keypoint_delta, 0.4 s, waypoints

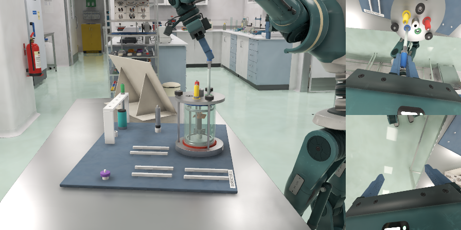R 463 96 1619, 0 100 0, -86 0 -51, 110. L 119 132 1172, 47 88 -4, 8 0 100, 15. Base. Camera 474, 0 27 96, 100 0 0

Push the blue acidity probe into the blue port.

L500560500499500485501500514 B500500500
